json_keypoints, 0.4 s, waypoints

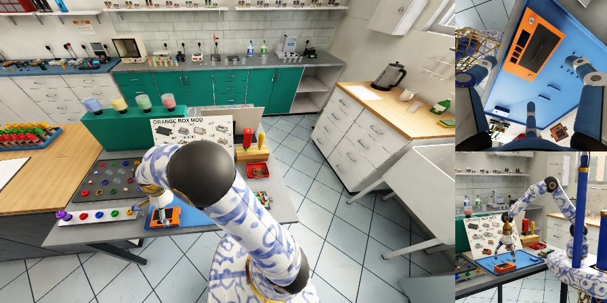R 310 367 78, 0 -1 -100, 100 1 0, 121, tips 0 -69 147, 59 34 147, -59 34 147. Base. Camera 19 144 718, 68 -6 -73, -9 -100 0
{"arm": {"points": [310.1, 367.5, 197.5, 239.5, 365.8, 77.5, 380.7, 367.4, 77.5], "thumb": [0.0, -68.9, 146.5], "index": [59.4, 34.1, 146.8], "middle": [-59.4, 34.1, 146.8]}, "base": [0.0, 0.0, 0.000]}

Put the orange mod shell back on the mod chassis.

{"arm": {"points": [304.8, 394.4, 185.1, 234.5, 394.2, 64.7, 376.6, 394.6, 65.6], "thumb": [0.0, -69.4, 146.7], "index": [59.1, 33.7, 146.8], "middle": [-59.1, 33.7, 146.8]}, "base": [0.8, -0.8, 0.001]}
